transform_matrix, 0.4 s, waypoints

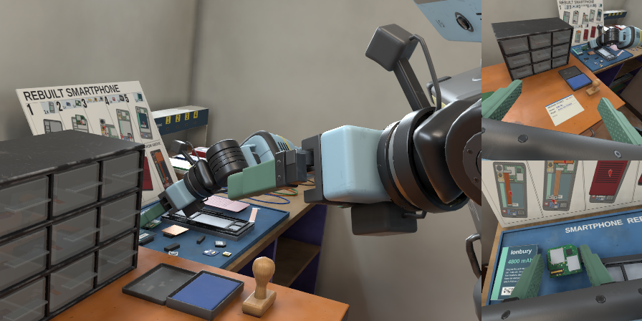R 699 -126 32, 74 -10 -67, -13 -99 1, 53. L 371 446 289, 64 -64 -42, -74 -66 -13, 110. Base. Camera 340 923 419, 17 -96 -22, -97 -20 10
right matrix: 0.663 -0.129 0.737 0.699 -0.082 -0.992 -0.099 -0.126 0.744 0.005 -0.668 0.032; gripper: 0.053
left matrix: 0.199 -0.739 0.644 0.371 -0.392 -0.662 -0.638 0.446 0.898 -0.125 -0.422 0.289; gripper: 0.110
base: 0.000 0.000 0.000

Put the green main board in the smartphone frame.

right matrix: 0.664 -0.133 0.735 0.699 -0.089 -0.991 -0.100 -0.126 0.742 0.001 -0.670 0.032; gripper: 0.041
left matrix: 0.201 -0.739 0.643 0.371 -0.394 -0.662 -0.638 0.446 0.897 -0.125 -0.425 0.288
